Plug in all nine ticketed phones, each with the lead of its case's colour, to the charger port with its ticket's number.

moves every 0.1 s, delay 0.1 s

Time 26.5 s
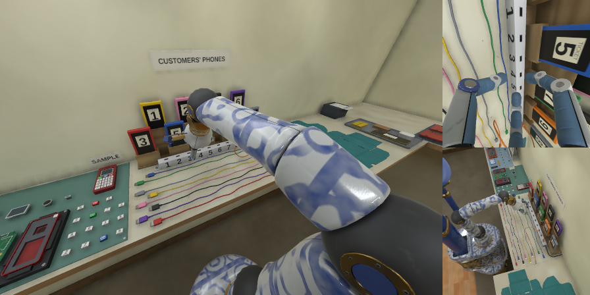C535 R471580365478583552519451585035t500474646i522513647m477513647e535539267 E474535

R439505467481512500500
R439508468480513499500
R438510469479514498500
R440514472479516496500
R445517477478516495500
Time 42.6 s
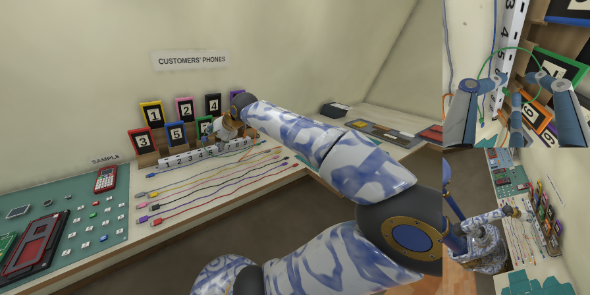C535 R491579382470573562496434575035t500475647i522513646m478513646e554545275 E474535

R439501464486515508500e462487499
R439503466482515505500e454487508
R437505467478515502500
R438507469476515500500
R439509472476516498500
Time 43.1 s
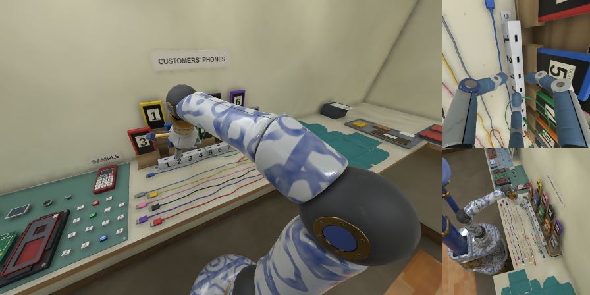C535 R460581363479586546525459588035t500475647i522513646m478513646e532538276 E474535

R442512475475517496500
R448516480476517495500
R455518486477517494500
R471517494482514494500
R484515500487510496500
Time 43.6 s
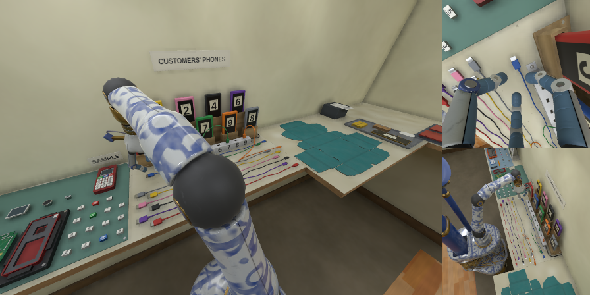C535 R434589352496599511551493586035t500475647i522513646m478513646e494541286 E474535

R495508502
R499502501498501500500
hold
hold
hold
R500502500
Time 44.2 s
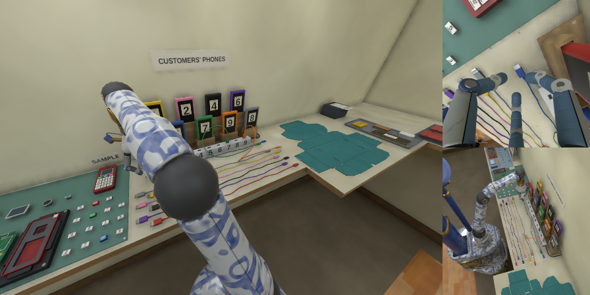C535 R432592352499600502556499583035t500475647i522513646m478513646e485546291 E474535

R500514500501500500500
R500525501
R500523501501499500500
R501514500
R501505498
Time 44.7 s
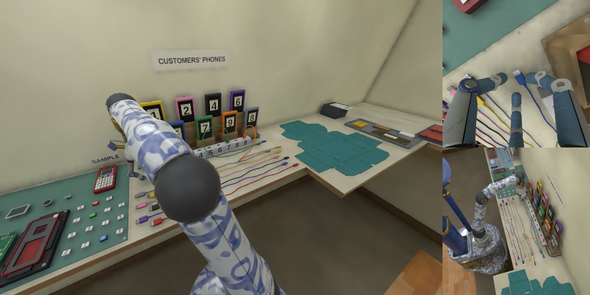C535 R431599352499600503556498583035t500475647i522513646m478513646e486545289 E474535

R501502497
R502500495
R504500494
R504500493
R504500492
